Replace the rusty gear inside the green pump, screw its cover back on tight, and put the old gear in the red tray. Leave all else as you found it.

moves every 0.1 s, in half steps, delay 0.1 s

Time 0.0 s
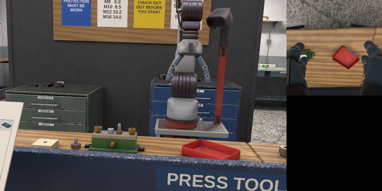C510 R545527529500600501600500492126t518426647i518574647m482574647r482426647e554438619

hold
R494502496500518500500t500504500i500496500m500496500r500504500
R483504489500548500500t500507500i500493500m500493500r500507500
R471506484500576500500t500510500i500491500m500491500r500509500
R464508479500598500500t500510500i500490500m500490500r500510500
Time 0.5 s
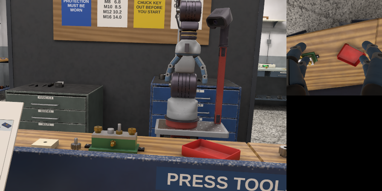C510 R543528527500600501595500468120t518432647i518568647m482568647r482432647e554438617

R460510475500608500500t500508500i500490500m500490500r500510500
R460510473500612500500t500506500i500490500m500490500r500510500
R460512475500612500500t500505500i500489500m500489500r500511500
R460512475500612502500t500506500i500489500m500489500r500511500
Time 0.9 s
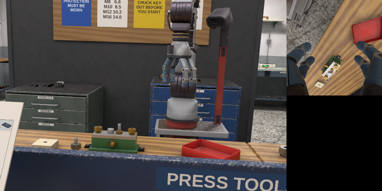C510 R535530522501600501542500409096t518443647i518555647m482555647r482445647e553437610

R460510475500612502500t500507500i500489500m500489500r500511500
R460512475498612500500t500508500i500489500m500489500r500511500
R460512475498612500500t500508500i500489500m500489500r500511500
R460512475500612500500t500508500i500489500m500489500r500511500
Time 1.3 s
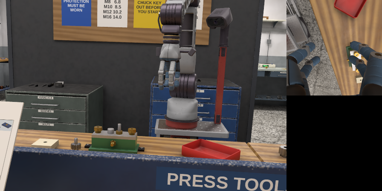C510 R527532517501600500471500404077t518450647i518543647m482543647r482457647e551438602

R460512475500612502500t500508500i500489500m500489500r500511500
R460514475500612502500t500508500i500489500m500489500r500511500
R460516475500614500500t500509500i500488500m500488500r500512500
R460516475500614500500t500510499i500488499m500488499r500512499
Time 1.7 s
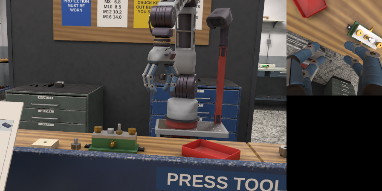C510 R518535511500600500409500458053t518461647i518530647m482530647r482470647e548439594

R460516475498612502500t500511499i500488499m500488499r500512499
R460520475498612502500t500511500i500494500m500494500r500506500
R460522475500612500500t500511500i500495500m500495500r500505500
R460524475500612500500t500511500i500498500m500498500r500502500
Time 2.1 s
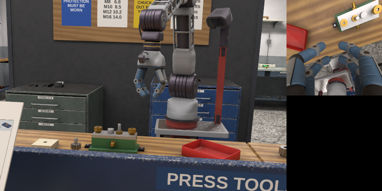C510 R509539506500600500409500540027t518474646i518517646m482517646r482483647e543440586

R460528475498612500500t500504498i500491497m500491497r500509497
R460534477498612500500t500514494i500477489m500477489r500523489
R462546477500608500500t500502501i500501501m500501501r500499501
R464558477500600500500t500503500i500497499m500497499r500503499
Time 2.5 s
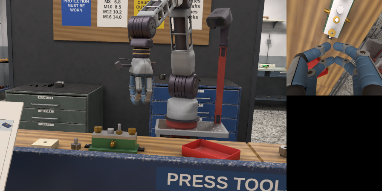C510 R500546499501600500479500598000t518489643i518502641m482506643r482494643e538443578

R473558482500574502500t500497503i500511505m500508503r500492503
R487546491500542502500
R496530498500516500500t500498501
R498514500500504500500
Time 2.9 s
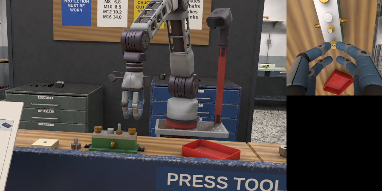C510 R495556496500600500524500597009t518486646i518511646m482512646r482488646e532447570

hold
Ri500501500
hold
R500510500
R500526498
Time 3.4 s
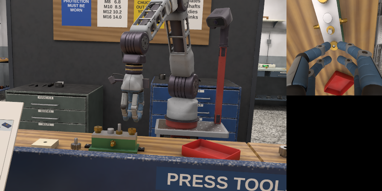C510 R495558496500600500526500597013t518486646i518514647m482514646r482486646e532447569

R500538498
R500540500
R500534500
R500526500
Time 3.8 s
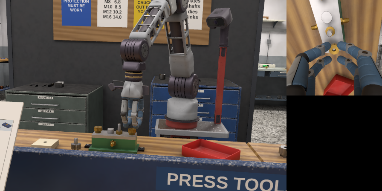C510 R495565496500600500526500597013t518486646i518514647m482514646r482486646e530449566

R500516500
hold
hold
Ri500499500
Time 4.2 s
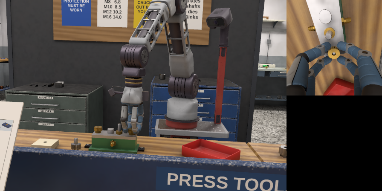C510 R495569496500600500525500597013t518486646i518514647m482514646r482486646e529450564

Rt500503500i500496500m500497500r500503500
R500500500500498500500t500504500i500494500m500496500r500504500
Rt500504500m500495500r500505500
R500500500500498500500t500504500i500494499m500495500r500505500
R500500500500494500500t500504500i500494499m500495500r500505500
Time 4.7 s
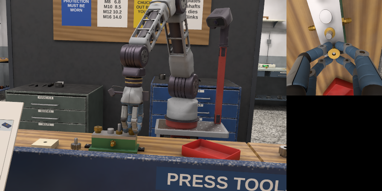C510 R495569496500600500524500597004t518490646i518509647m482510646r482489647e529450564

R500500500500488500500t500505500i500499500m500495500r500499500
R500500500500474500500i500498499m500497499r500502499
R500500500500454500500t500506497i500490495m500491495r500511495
R500500500500426500500t500510494i500481491m500483491r500520491
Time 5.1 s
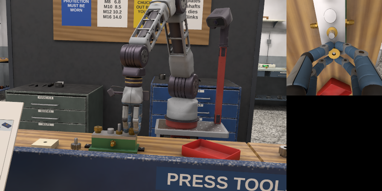C510 R495569496500600500514500599000t519493647i518509647m482508647r482489647e529450564

R500500500500402500500t500515492i500475487m500477488r500525488
R500498500500392500500r500523488
R500498498500390500500t499511494m500482490r500520489
R502498498500390500500
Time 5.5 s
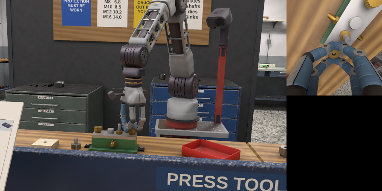C510 R495569496500600500441500581000t520498644i518504646m482502645r482495645e529450564

R502498500500388500500
R502498500500388500500
R502498500500390500500
R502498500500390500500
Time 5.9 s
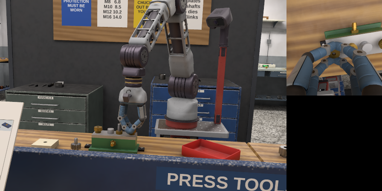C510 R495569496500600500401500512000t520498644i518504646m482502645r482496645e529450564

R502498500500390500500
R502498500500388500500
R502498500502388500500
R502498500502390500500
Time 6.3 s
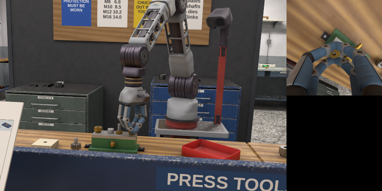C510 R495569496500600500424500435000t520499644i518505646m482502645r482496645e529450564

R502498500500390500500
R502498502500390500500i500477487
R502498502500390500500
R502498502502388502500
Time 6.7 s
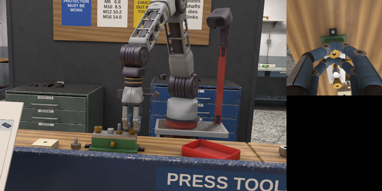C510 R495569496500600500486500401000t520499644i518505646m482502645r482496645e529450564

R502498502502388502500
R502498502500390500500
R502500502500390500500
R502500502502388500500
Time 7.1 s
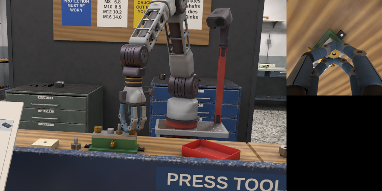C510 R495569496500600499571499430000t520499644i518505647m482502645r482496646e530450564

R502498502502388500500
R500498502500390500500
R500500502500390502500
R500498502500390502500
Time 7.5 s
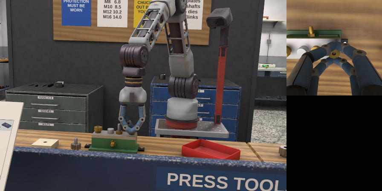C510 R495569496501600500600499505000t520499644i518505647m482502644r482495646e529450564

R500498502500392500500
R500500500500408500500
R500500500500430500500
R500500500500460500500t499508496i500480489m500485492r500518490
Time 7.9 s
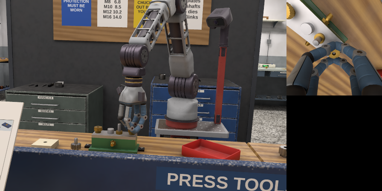C510 R495569496500600500571500570000t520498644i518505647m482502644r482495646e530450564

Rt499506497i500483491m500489494r500515492
R500500500500498500500
hold
Rt499506497
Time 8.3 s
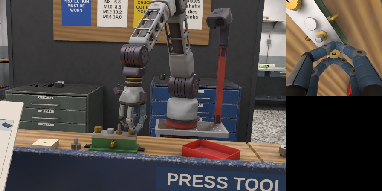C510 R495569496500600500563500578000t520498644i518505647m482502645r482495646e530450564

R500498500500502500500t499501499i500490494m500494496r500509495
R500498500500504500500t499493501i500501498m500505500r500498499
R500494500500508500500t499488503i500509501m500512502r500491501
R500488500500516500500t499488503i500511502m500513503r500490502
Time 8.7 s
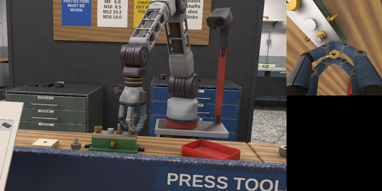C510 R495569496500600500564500577000t520497644i518504645m482502644r482495645e530450564

R500480500500536500500t499490502i500511501m500512502r500490501
R500480500500558500500t499496500m500507501r500493500
R500486500500584500500t499500500i500501500m500501500r500498500
R500492500500604500500t500502500r500501500
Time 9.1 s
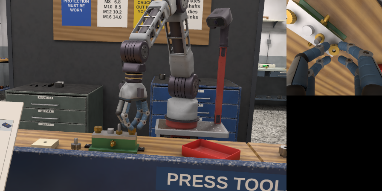C510 R495565496500600500586500551017t518484647i518516646m482517647r482484646e530449566

R500498500500614500500
R500500500500618500500i500499500m500499500
R500500500498618500500
R500500500498616500500
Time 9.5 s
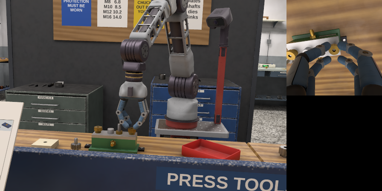C510 R495564496500600500595500469014t518485647i518515647m482515647r482485646e531449566

R500500502500616498500
R500500500500616498500
R500500500500616500500
R500500500500616500500
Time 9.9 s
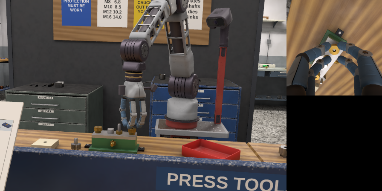C510 R495564496500600500538500407014t518485647i518515647m482515647r482485646e531449566

R500500500500618500500
R500500500498618500500
R500500500498616500500
R500500500500616500500
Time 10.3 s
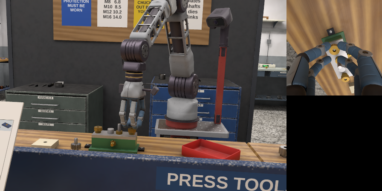C510 R495564496500600500453500412014t518485647i518515647m482515647r482485646e531449566

R500500500500616498500
R500500500498616500500
R500500500500618500500
R500500500500618500500
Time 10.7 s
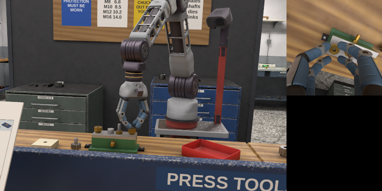C510 R495564496500600500402500479014t518485647i518515647m482515647r482485646e531449566

R500500500500616500500
R500500500498616500500
R500500500498616500500
R500500502500616500500
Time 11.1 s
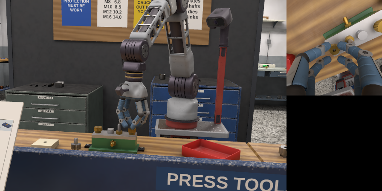C510 R495564496500600500421500561014t518485647i518515647m482515647r482485646e531449566

R500502500500618498500
R500504500500614500500
R500510500500596500500
R500518500500572500500
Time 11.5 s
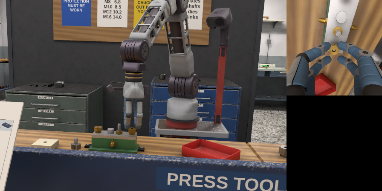C510 R495565496500600500494500600014t518485647i518515647m482515647r482485646e530449566

R500520500500548500500
R500514500500528500500
R500508500
hold
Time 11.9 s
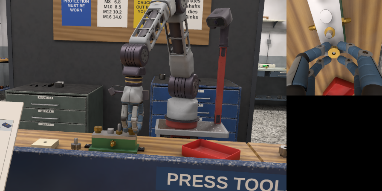C510 R495568496500600500525500597014t518485647i518515647m482515647r482485646e530450564

R500500500500500500500
hold
Rt500502500i500498500m500498500r500501500
R500500498t500505500i500495500m500495500r500504500
R500500498500498500500t500505500i500495500r500504500
Rt500505500i500495500m500495500r500505500
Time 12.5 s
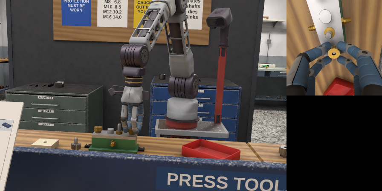C510 R495568496500600500525500597011t518487647i518514647m482514647r482486646e530450564

R500500500500498500500t500500499i500494500m500495500r500505500
R500500500500494500500t500499500i500499500m500495500r500505500
R500500500500488500500t500502499i500497498m500498499r500501499
R500500500500474500500t500509497i500489494m500490495r500509495
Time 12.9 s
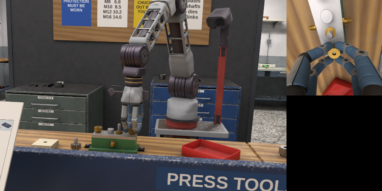C510 R495568496500600500523500597005t519489647i518510648m482508647r482491647e530450564

R500500500500454500500t500513494i500482491m500484491r500516492
R500500500500426500500
R500498500500402500500m500487493r500513494
R500498500500392500500t499509496
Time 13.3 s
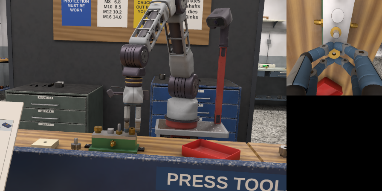C510 R495569496500600500488500599000t519494645i518506645m482506645r482494645e529450564

R500498500500390500500i500485493m500486493r500514493
R500498500500390500500t499511495i500483491m500484491r500516492
R500498500500390500500t499512494i500481490m500482490r500518491
R500498500500388500500t500509496i500486493m500487493r500512494
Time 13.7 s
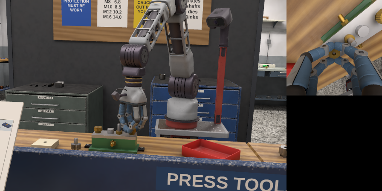C510 R495568496500600500420500560000t519494645i518506645m482506645r482494645e530450564

R502498500500388500500t500507497i500486493m500484492r500515493
R502498500500390500500t499508496i500484492m500482491r500517492
R502498500500390500500t499510495i500481490m500480490r500519490
R502498500500390500500m500480489r500520490
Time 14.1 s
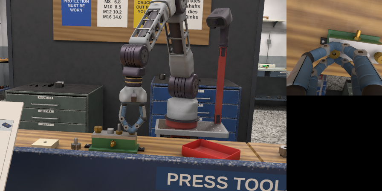C510 R495568496500600500402500481000t519498644i518504645m482505645r482494645e530450564

R500498500500390500500t499510494i500480489
R500498500500388500500t499510495m500483490r500518490
R502498500500388500500
R502498500502390502500
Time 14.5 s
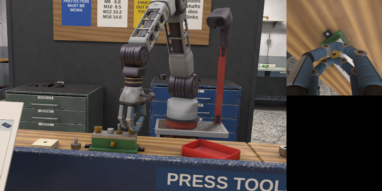C510 R495568496500600500448500415000t519499644i518505645m482502644r482496645e529450564

R502498500502390502500i500479489
R502498500500390500500
R502498500500388500500
R502500500500388500500
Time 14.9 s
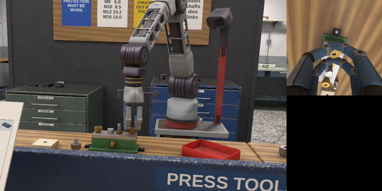C510 R495568496500600500527500404000t520499644i518505646m482502644r482496645e530450564

R502500500502390500500t499510494
R500498502502390502500t499511494r500519489
R500498502500390502500i500479488
R500500500500390500500
